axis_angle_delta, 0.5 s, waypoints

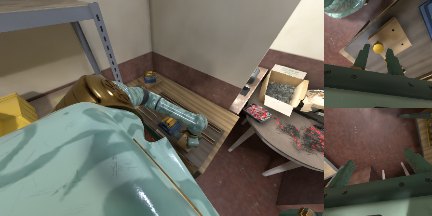R 371 -187 1086, 0 -1 -100, 0 100 -1, 110. L 343 236 921, 0 0 -100, 59 81 0, 37. Base. Head 60 48. Camera 63 68 1547, 34 58 -74, 86 -51 0

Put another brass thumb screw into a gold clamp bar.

right position: 0.0 0.0 0.0; rotation: 0.85 0.50 -0.19 0.3
left position: 0.1 0.0 -1.8; rotation: 0.09 0.24 0.97 0.3; gripper: 0.0
base: 0.0 0.0 0.0
head: -0.1 0.0
